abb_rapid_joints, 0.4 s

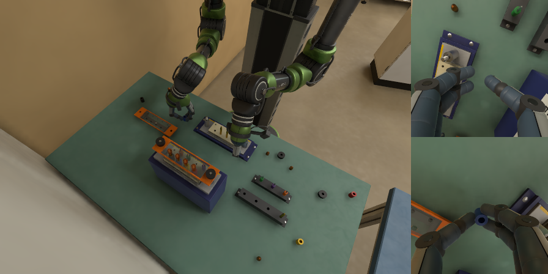R joints -21 -6 109 -32 -89 -115, 432 -135 47, -7 7 -99, -67 74 10, 5, tips 0 -13 145, 12 10 147, -12 10 146. L joints -17 -1 116 -20 -86 -154, 470 141 121, -10 4 -99, 96 25 -9, 13, tips 0 16 146, 12 -15 146, -12 -15 147. Torso joints 731. Base. Camera 825 255 763, -43 -31 -85, -56 83 -2
T_ROB_R: MoveAbsJ [-20.9,-6.0,109.1,-31.7,-89.2,-114.8], vmax, fine, tool0;
T_ROB_R: g_MoveTo 5.4;
T_ROB_R: Set_thumb [0.0,-12.5,144.7];
T_ROB_R: Set_index [11.5,9.9,146.5];
T_ROB_R: Set_middle [-11.5,10.0,146.5];
T_ROB_L: MoveAbsJ [-17.2,-0.7,116.0,-20.1,-86.2,-153.6], vmax, fine, tool0;
T_ROB_L: g_MoveTo 13.3;
T_ROB_L: Set_thumb [0.0,15.7,145.5];
T_ROB_L: Set_index [11.5,-14.9,146.4];
T_ROB_L: Set_middle [-11.5,-14.6,146.7];
Set_torso [731.0];
Set_base [0.0,0.0,0.0];

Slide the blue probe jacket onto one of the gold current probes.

T_ROB_R: MoveAbsJ [-31.3,-2.6,115.6,-29.5,-93.7,-126.8], vmax, fine, tool0;
T_ROB_R: g_MoveTo 0.0;
T_ROB_R: Set_thumb [0.0,-3.3,140.9];
T_ROB_R: Set_index [11.5,2.8,143.7];
T_ROB_R: Set_middle [-11.5,2.0,143.5];
T_ROB_L: MoveAbsJ [-1.1,4.6,108.2,-17.4,-81.7,-158.2], vmax, fine, tool0;
T_ROB_L: g_MoveTo 13.1;
T_ROB_L: Set_thumb [0.0,15.5,144.8];
T_ROB_L: Set_index [11.5,-15.5,146.9];
T_ROB_L: Set_middle [-11.5,-14.4,146.9];
